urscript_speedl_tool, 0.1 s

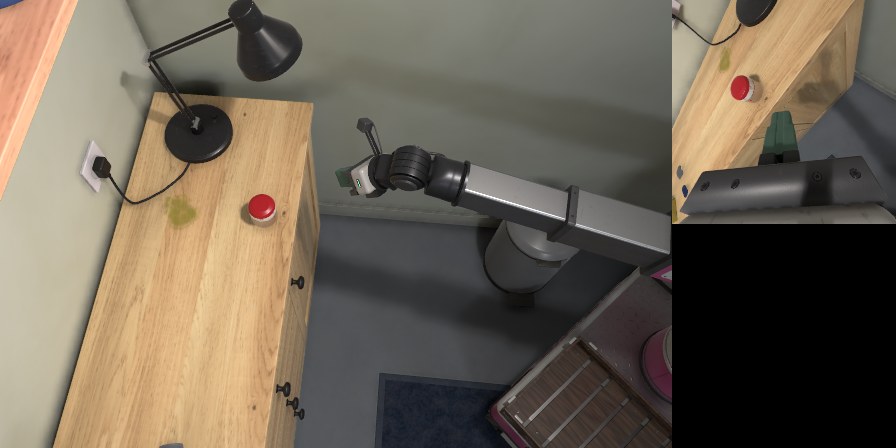R -2 1073 611, -69 66 28, 63 38 68, 0. Camera 1199, -2 91 42, 100 2 0

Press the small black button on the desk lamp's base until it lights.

speedl(in_tool([0.148, 0.040, 0.185, 0.00, 0.00, 0.00]), a=5)
rq_move(254)
